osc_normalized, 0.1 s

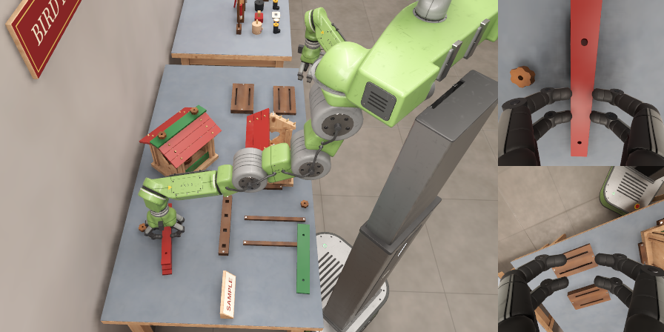R 522 -279 198, 0 0 -100, -43 90 0, 37, tips 18 -26 131, 18 26 131, -18 26 131, -18 -26 130. L 416 533 18, 0 0 -100, -59 -81 0, 25, tips 18 22 129, 18 -20 130, -18 -20 130, -18 21 130. Base. Camera -270 803 1254, 45 -43 -78, -68 -73 1

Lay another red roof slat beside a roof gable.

[0.000, 0.000, 0.000, 0.000, 0.000, 0.000, 0.42, 0.000, 0.000, 0.000, 0.000, 0.000, 0.000, 0.000, 0.000, 0.000, 0.000, 0.000, 0.000, 0.003, 0.003, 0.076, 0.000, 0.000, 0.000, 0.83, 0.000, 0.000, 0.000, 0.000, 0.000, 0.000, 0.000, 0.000, 0.000, 0.000, 0.000, 0.000, 0.000, 0.000, 0.000]
